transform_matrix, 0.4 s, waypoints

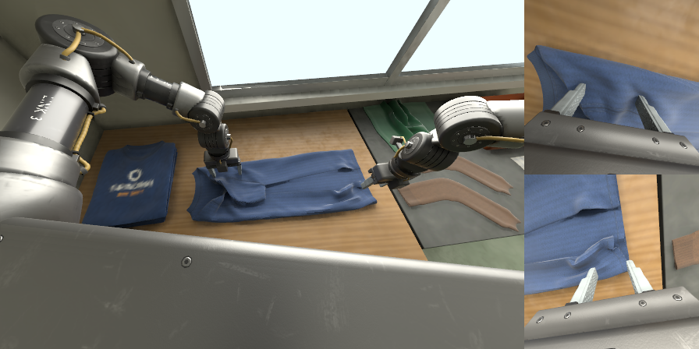R 415 -339 92, 10 2 -99, 23 -97 1, 52. L 446 178 28, 0 0 -100, 22 -97 0, 90. Base. Head 6 60. Camera 116 7 617, 49 5 -87, 10 -99 0
right matrix: 0.969 0.226 0.100 0.415 0.225 -0.974 0.018 -0.339 0.101 0.005 -0.995 0.092; gripper: 0.052
left matrix: 0.975 0.223 -0.003 0.446 0.223 -0.975 0.000 0.178 -0.003 -0.001 -1.000 0.028; gripper: 0.090
base: 0.000 0.000 0.000
head: 0.100 1.051

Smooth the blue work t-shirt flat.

right matrix: 0.968 0.226 0.111 0.416 0.225 -0.974 0.029 -0.339 0.114 -0.003 -0.993 0.092
left matrix: 0.974 0.225 -0.003 0.452 0.225 -0.974 0.006 0.181 -0.002 -0.006 -1.000 0.018
base: -0.001 0.000 0.001
head: 0.098 1.051
